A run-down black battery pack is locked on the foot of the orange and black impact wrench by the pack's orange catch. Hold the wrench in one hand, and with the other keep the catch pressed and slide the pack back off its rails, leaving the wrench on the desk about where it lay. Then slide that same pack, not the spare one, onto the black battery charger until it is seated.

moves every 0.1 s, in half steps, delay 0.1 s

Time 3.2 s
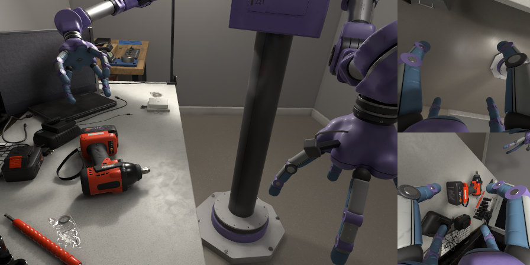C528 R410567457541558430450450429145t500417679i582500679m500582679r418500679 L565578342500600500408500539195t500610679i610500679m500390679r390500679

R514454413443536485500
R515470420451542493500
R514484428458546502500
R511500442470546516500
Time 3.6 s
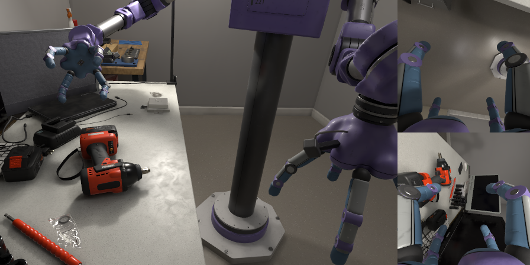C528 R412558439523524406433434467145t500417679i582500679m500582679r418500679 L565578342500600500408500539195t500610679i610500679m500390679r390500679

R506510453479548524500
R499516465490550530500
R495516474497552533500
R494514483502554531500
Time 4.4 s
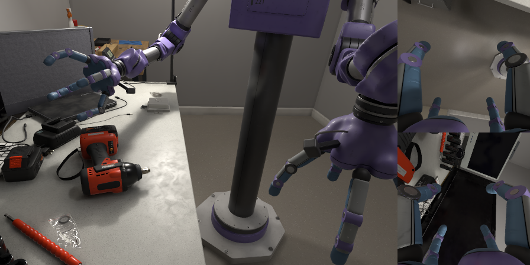C528 R408561428453511412457411512145t500417679i582500679m500582679r418500679 L565578342500600500408500539195t500610679i610500679m500390679r390500679

R502492496521540485500
R508496490520526472500
R516504483520512463500
R521512476519500458500
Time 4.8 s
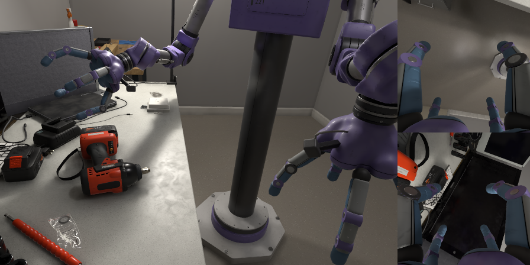C528 R408561428433531432450414510145t500417679i582500679m500582679r418500679 L565578342500600500408500539195t500610679i610500679m500390679r390500679

R526518474519492458500
R527524476522488457500
R527528481526484457500
R524532488530480458500
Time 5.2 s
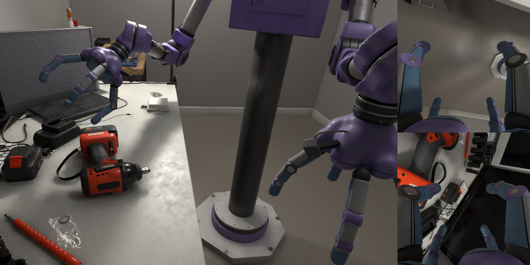C528 R414567423450559436426432495145t500417679i582500679m500582679r418500679 L565578342500600500408500539195t500610679i610500679m500390679r390500679

R521536496534478460500
R516540504540474460500
R513538512544470462500
R507534520545466464500
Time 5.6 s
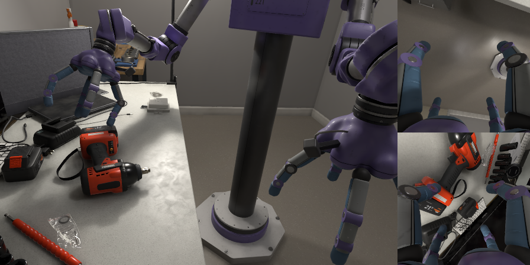C528 R419575423481584449414460467145t500417679i582500679m500582679r418500679 L565578342500600500408500539195t500610679i610500679m500390679r390500679

R502532527543462468500
R499528528542458472500
R499524528538458475500
R500516522529464482500
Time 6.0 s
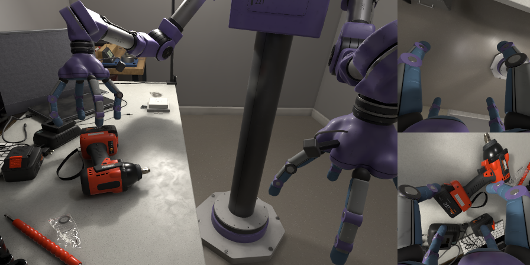C528 R421581428508596472421489439145t500417679i582500679m500582679r418500679 L565578342500600500408500539195t500610679i610500679m500390679r390500679

R500510515520474489500
R501506509511486494500
R500504504506494496500
hold
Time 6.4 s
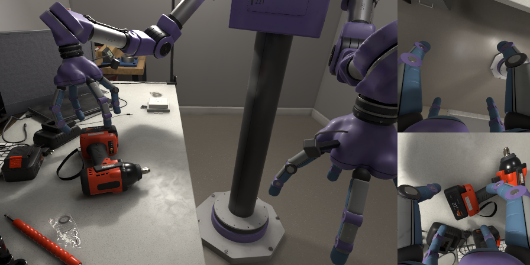C528 R422584433522597490435507424145t500417679i582500679m500582679r418500679 L565578342500600500408500539195t500610679i610500679m500390679r390500679

hold
R504520500 Lt500496500i496500500m500504500r504500500
R512542498 Lt500488500i488500500m500512500r512500500
R517558496 Lt500488500i488500500m500512500r512500500
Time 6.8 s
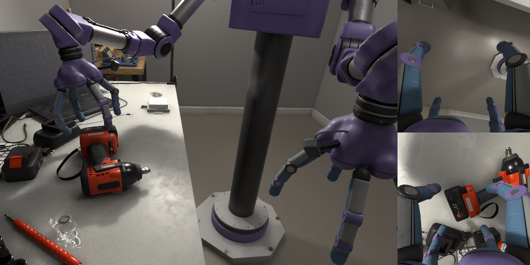C528 R422587433523597491436508424145t500417679i582500679m500582679r418500679 L565578342500600500408500539195t500607679i607500679m500393679r393500679

R515562495t500507500i495500500m500495500r505500500 Lt500490500i489500500m500511500r511500500
R512554496t500513500i489500500m500489500r511500500 Lt500494500i489500500m500511500r511500500
R510540497i489500500m500489500r511500500 Lt500495500i489500500m500511500r511500500
R504520500499498502500i488500500m500488500r512500500 Lt500495500i489500500m500511500r511500500
